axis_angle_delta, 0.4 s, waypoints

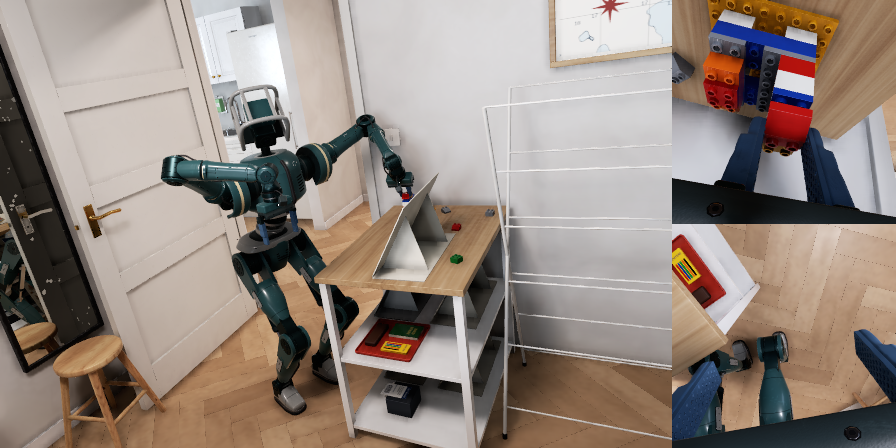R 409 -255 997, 0 0 -100, 0 -100 0, 110. L 291 506 885, -22 51 -83, -91 -41 -1, 30. Base. Camera 1716 -1081 1531, -73 60 -33, 67 73 -17

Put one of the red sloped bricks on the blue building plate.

left position: 0.0 0.1 -0.4; gripper: 0.0
base: 0.0 0.0 0.0
